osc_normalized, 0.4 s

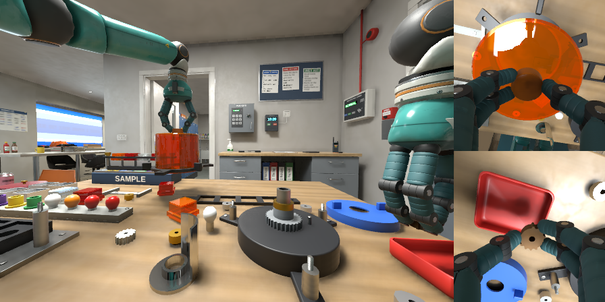R 455 -162 74, 0 -2 -100, -52 85 -2, 18, tips 0 -17 145, 12 17 146, -12 19 146. L 609 332 226, 0 0 -100, 37 -93 0, 25, tips 0 21 145, 12 -21 146, -12 -23 147. Base. Camera 186 28 164, 95 31 -3, 31 -95 0

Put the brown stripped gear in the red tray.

[-0.034, -0.200, -0.068, 0.003, -0.001, -0.579, 0.95, 0.000, 0.000, 0.000, 0.000, 0.000, 0.000, 0.000, 0.000, 0.000, 0.000, 0.000, 0.000, 0.000, 0.000, 0.000, 0.83, 0.000, 0.009, 0.000, 0.000, 0.000, 0.000, 0.000, 0.000, 0.000, 0.000, 0.000, 0.000]
